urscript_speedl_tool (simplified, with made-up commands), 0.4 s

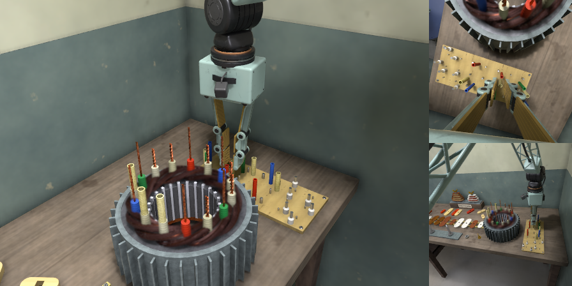R 35 487 734, 0 100 0, -89 0 46, 21. Camera 565, -1 52 85, 100 1 0

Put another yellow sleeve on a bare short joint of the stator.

speedl(in_tool([0.000, 0.000, 0.019, 0.00, 0.00, 0.00]), a=5)
rq_move(224)
